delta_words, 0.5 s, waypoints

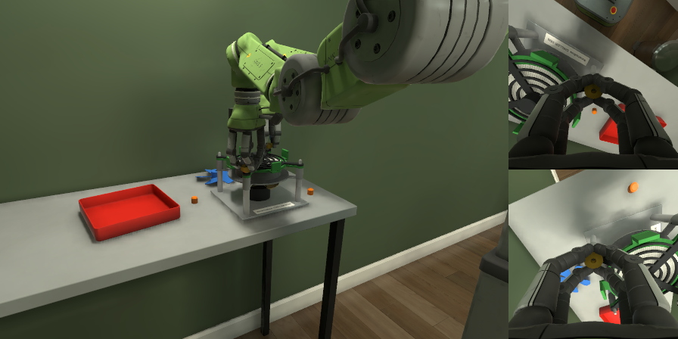R 47 245 970, 1 100 0, 21 0 -98, 0, tips 19 -6 145, 18 8 146, -18 7 146, -18 -6 146. L -14 244 747, 0 100 0, -53 0 -85, 0, tips 20 5 146, 18 -6 145, -18 -6 146, -18 7 146. Base. Camera 1205, 1 32 95, 100 -2 0

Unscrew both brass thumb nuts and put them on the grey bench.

R right 1 ccw 61 open 1t500506497i500487494m500488494r500512494 L up 2 near 1 ccw 63 open 1t499494497i500511495m500512494r500487495 B500500500
